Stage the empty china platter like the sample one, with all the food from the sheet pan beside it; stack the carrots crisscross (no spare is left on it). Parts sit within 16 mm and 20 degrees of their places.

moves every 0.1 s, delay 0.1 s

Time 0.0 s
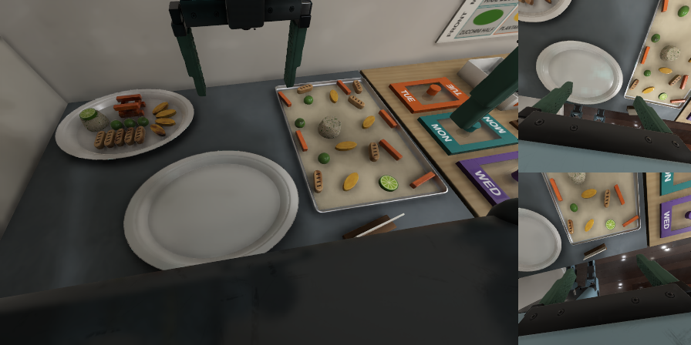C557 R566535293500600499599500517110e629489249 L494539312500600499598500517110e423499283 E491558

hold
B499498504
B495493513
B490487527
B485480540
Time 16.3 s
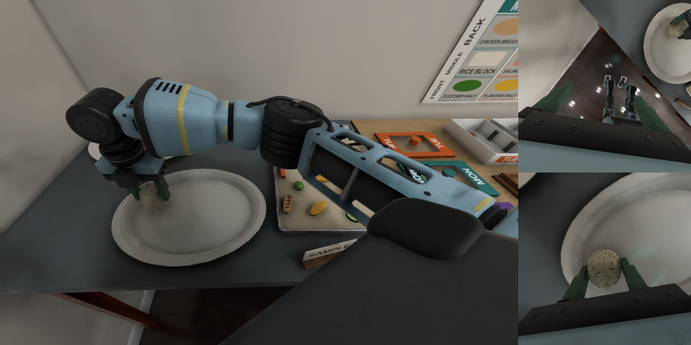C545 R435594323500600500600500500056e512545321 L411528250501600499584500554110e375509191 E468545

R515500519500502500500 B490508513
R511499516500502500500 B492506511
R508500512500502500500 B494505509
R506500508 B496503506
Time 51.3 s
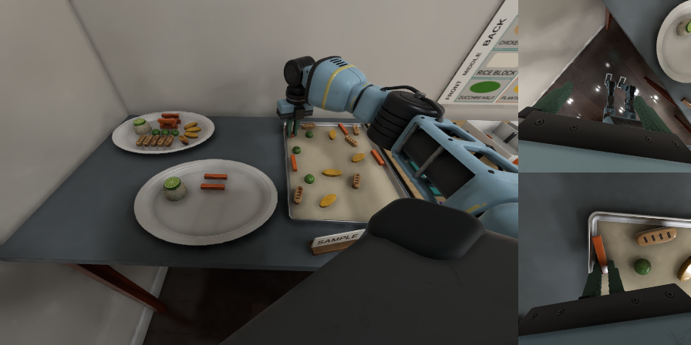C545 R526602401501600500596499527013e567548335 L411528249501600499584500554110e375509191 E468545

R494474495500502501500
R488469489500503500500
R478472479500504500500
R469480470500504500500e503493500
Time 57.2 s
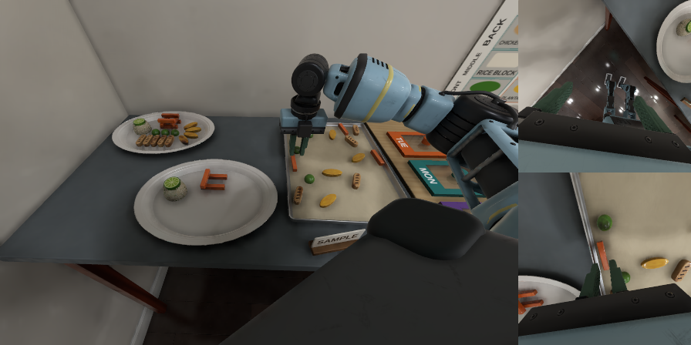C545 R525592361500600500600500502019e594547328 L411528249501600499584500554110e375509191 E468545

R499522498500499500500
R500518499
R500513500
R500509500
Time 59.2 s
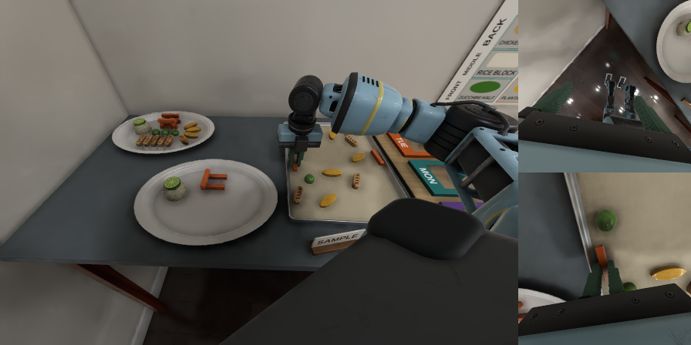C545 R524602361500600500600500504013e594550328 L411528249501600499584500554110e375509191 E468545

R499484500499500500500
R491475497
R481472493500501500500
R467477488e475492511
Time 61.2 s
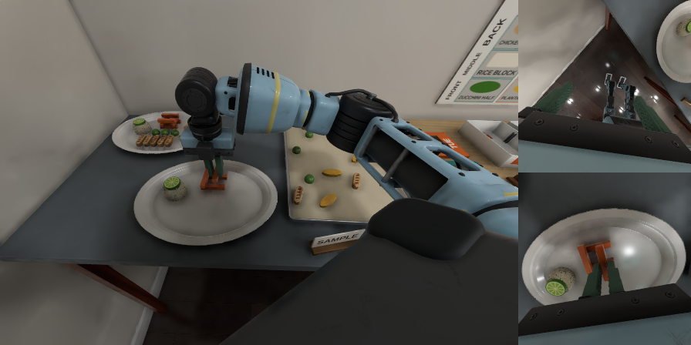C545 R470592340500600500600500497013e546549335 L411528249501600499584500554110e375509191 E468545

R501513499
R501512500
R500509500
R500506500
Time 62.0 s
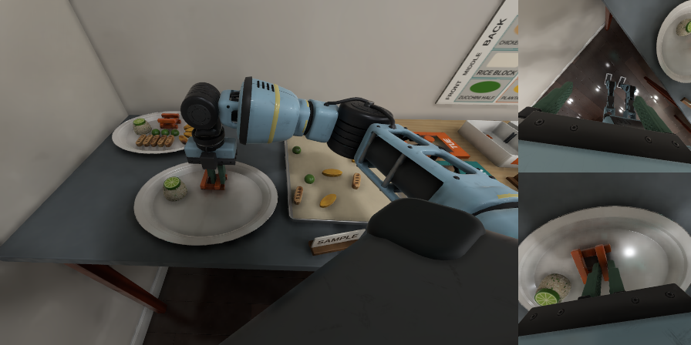C545 R470598340500600500600500497021e547552334 L411528249501600499584500554110e375509191 E468545

hold
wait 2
R500492500501500500500
R502485500501501500540
R513480503500506500540
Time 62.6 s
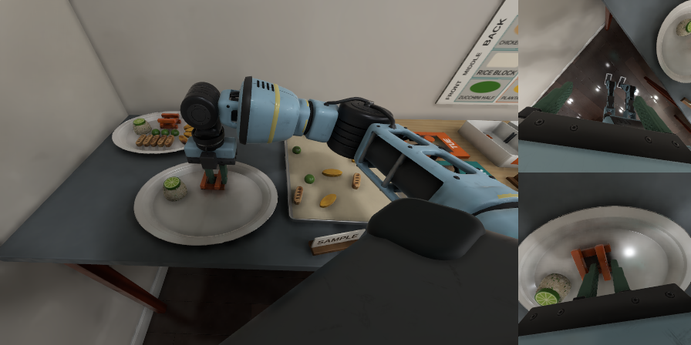C545 R470597340500600500600500497024e547551334 L411528249501600499584500554110e375509191 E468545

R527481506500511500540
R541486509500514500529e538492503
R550492511500516500500e546493501
R553496513500518500500
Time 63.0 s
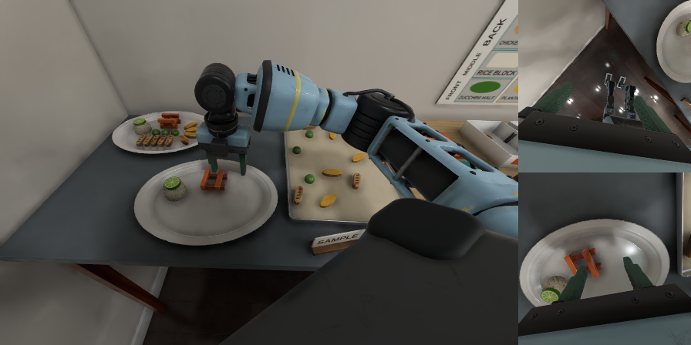C545 R481590342500600501599500483073e557548336 L411528249501600499584500554110e375509191 E468545

R553499512500518500500
R553501512499517500500
R554500512499517500500
R553500512500518500500
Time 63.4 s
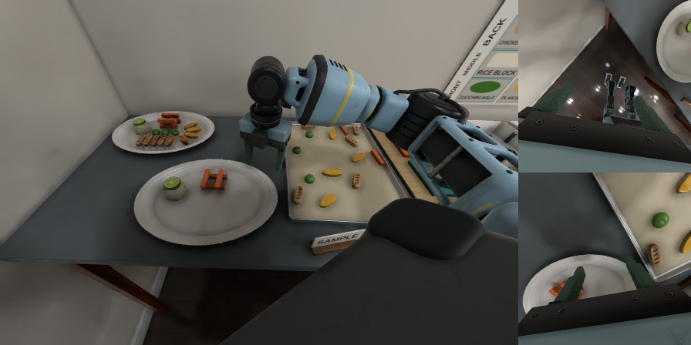C545 R507589348500600500589501454074e584548332 L411528249501600499584500554110e375509191 E468545

R553500512500518499500
R553500512500517499500e542492480
R554500512500517500500
R554499512500518500500
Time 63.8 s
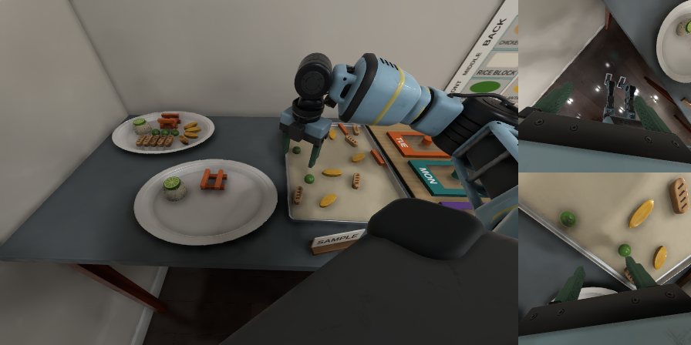C545 R527589353500600501576500435074e599546326 L411528250501600499584500554110e375509191 E468545

R553500512500518500500
R553500512500518500500
R553500512500517500500
R553500512500517500500
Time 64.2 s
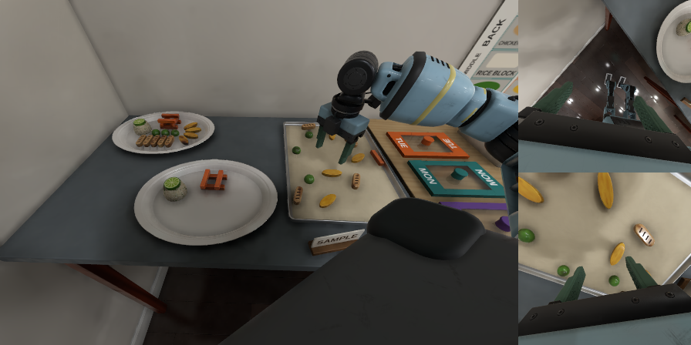C545 R551589359500600500555501417074e614544315 L411528250501600499584500554110e375510191 E468545

R554500512500518499500
R553501512500518499500
R551502512500517500500
R544505510500515500500
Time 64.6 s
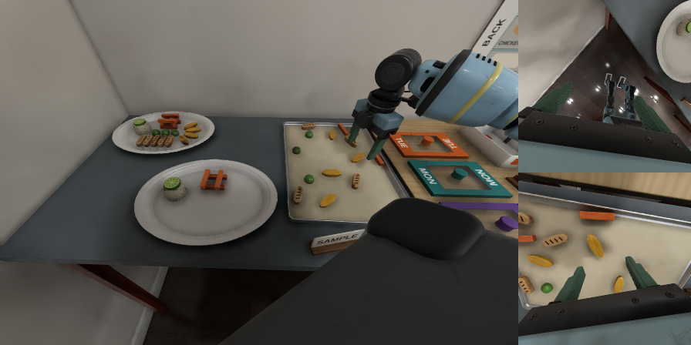C545 R574589364500600500531500405074e624541305 L411528250501600499584500554110e375510191 E468545

R533507507500512500500
R519505504500507500500
hold
hold
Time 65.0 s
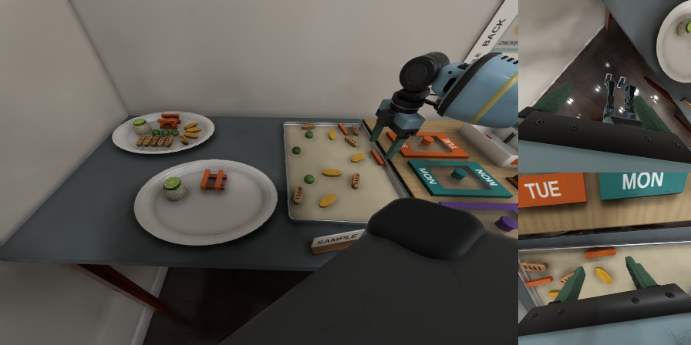C545 R589591368500600500513500401074e627539301 L411528250501600499584500554110e375510191 E468545

hold
hold
R502506504500504500500
R503512507500506499500
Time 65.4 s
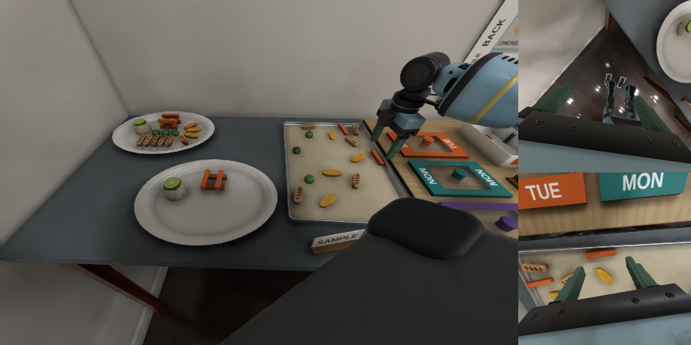C545 R589591368500600500513500401074e627539301 L411528250501600499584500554110e375510191 E468545

R502516505500504499500
R501517502
R500516500
R500513499
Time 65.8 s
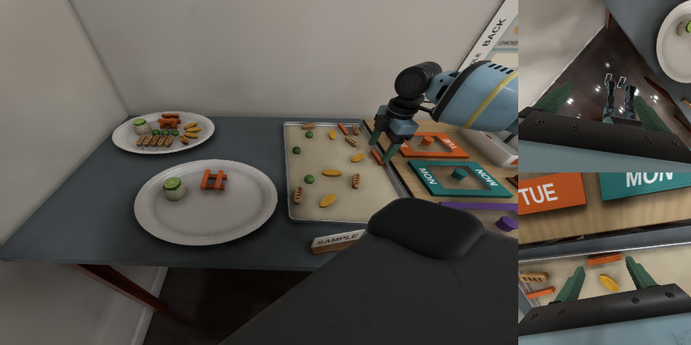C545 R590598370501600500507500400074e626540302 L411528250501600499584500554110e375510191 E468545

R500510500
R500506501
R500503500
hold
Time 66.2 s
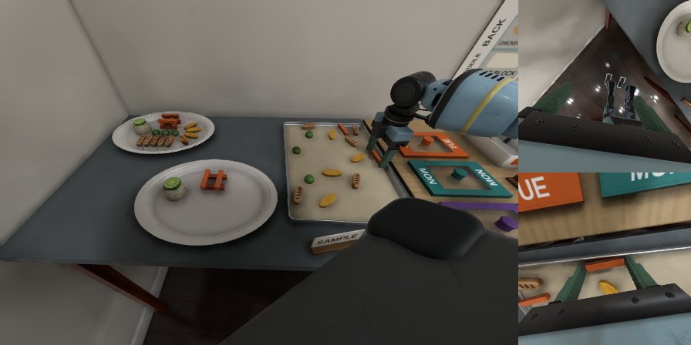C545 R590602370501600500507500400074e626541302 L411528250501600499584500554110e375510191 E468545

hold
R500500500500500500497
R500500500500500500496
R500500500500500500497
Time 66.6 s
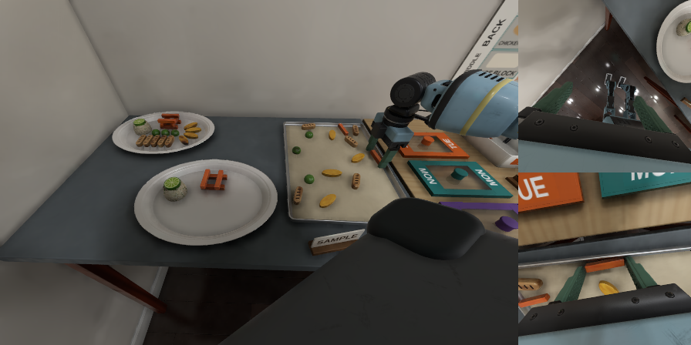C545 R590602370501600500507500400071e626541302 L411528250501600499584500554110e375510191 E468545

hold
R500500500500500500497
hold
hold
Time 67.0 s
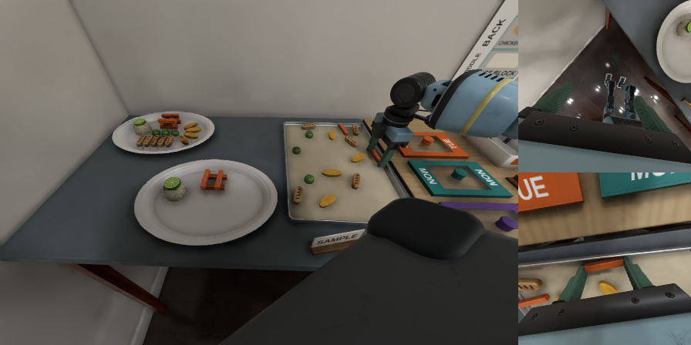C545 R590602370501600500507500400066e626541302 L411528250501600499584500554110e375510191 E468545

hold
R500491500500500501500
R498482500
R492474498500495501500
R482470496500490500500
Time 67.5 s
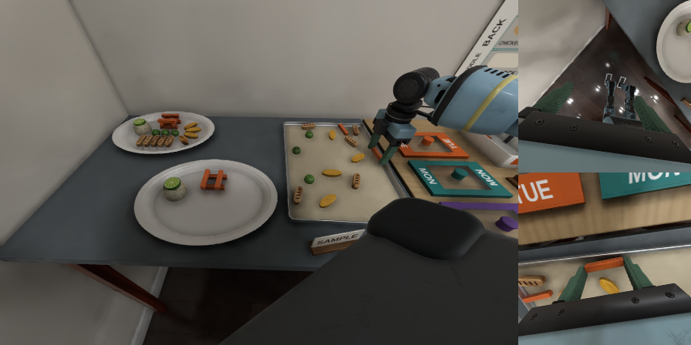C545 R590599370500600500507500400066e626540302 L411528250501600499584500554110e375510191 E468545

R468475494500487500500
R456483493500484500500
R450491492500483500500
R448496491500483500500e482504522
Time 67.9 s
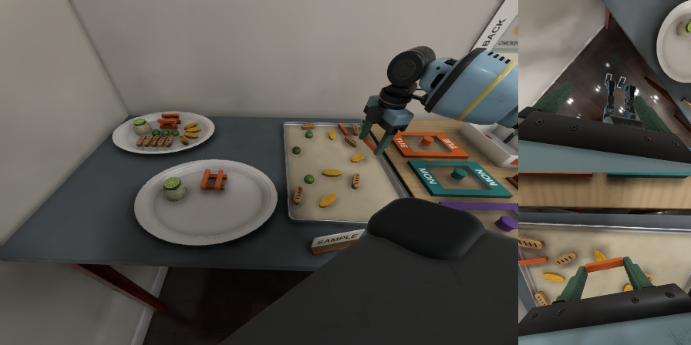C545 R577588367499600500526501404066e623541306 L411528250501600499584500554110e375510191 E468545

R448499490500483500500
R448499491500483500500
R448501491499484500500
R448500491500484500500
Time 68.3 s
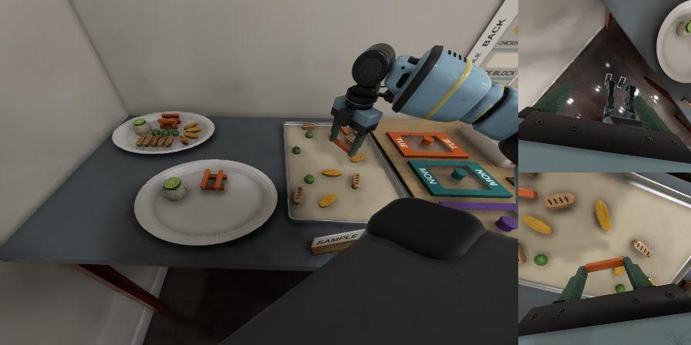C545 R551587362500600500553500415066e611544318 L411528250501600499584500554110e375510191 E468545

R449500491500483500500e468503523
R448500491500483500500
R448499491500483500500
R448499491500483501500
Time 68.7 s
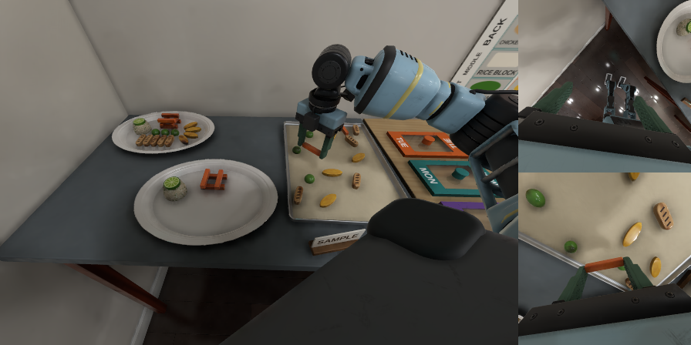C545 R531586359500600500571500429066e600545325 L411528249501600499584500554110e375509191 E468545

R448500491500484501500
R448500490500484500500
R448500490500483500500e454498513
R448500491500483500500
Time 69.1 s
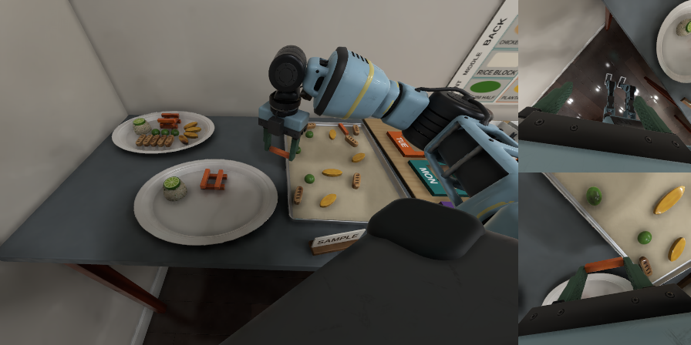C545 R509586354500600500586500449066e581547333 L411528249501600499584500554110e375509191 E468545

R449500491500484500500
R448500490500483501500
R448500491501483501500
R450501491501484500500
